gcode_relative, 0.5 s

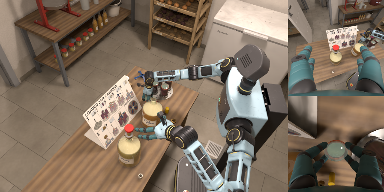R 536 -322 817, 0 0 -100, -25 -97 0, 40, tips 19 -27 130, 19 29 131, -19 29 131, -19 -28 131. L 471 241 1306, 63 -53 -57, -64 -76 0, 112, tips 19 66 131, 19 -66 131, -19 -66 131, -19 66 131. Base. Camera 445 841 2198, 7 -65 -76, -99 -15 4

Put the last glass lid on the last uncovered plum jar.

T1 G91 G1 X17.7 Y-72.1 Z86.6 A0.2 B0.2 C-1.4 S24.7
